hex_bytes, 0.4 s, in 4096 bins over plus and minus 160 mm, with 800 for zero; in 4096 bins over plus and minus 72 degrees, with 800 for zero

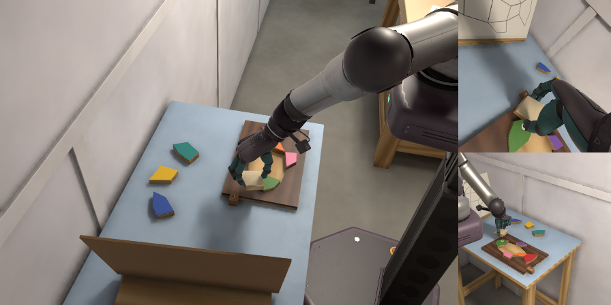R 70 832 743, 0 100 -1, -97 0 -26, 48, tips 15 14 124, 24 75 125, 7 77 126, -10 43 56, -22 42 51. Base. Camera 909, 1 71 71, 100 -1 0

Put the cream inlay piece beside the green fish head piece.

5E757989F7FC80AA00A8F800800800800800800800800800800800800800800800800800800
